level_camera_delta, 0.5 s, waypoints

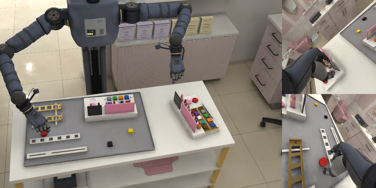R -459 1415 1118, 1 100 1, 86 0 -50, 32, tips 15 14 124, 15 79 125, 6 44 74, -10 41 66, -22 39 59. L 243 1270 1392, 0 100 -1, -12 1 99, 21, tips 15 -22 124, 15 -72 125, 6 -44 74, -10 -40 66, -21 -39 60. Base. Camera 1468, 3 71 70, 100 -5 0

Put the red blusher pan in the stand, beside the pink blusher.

R500512500499500501499t500500500i500499500m500500500r500500500l500500500 L500500501500500500499t500500500i500501500m500500500r500500499l500500500 B500500500
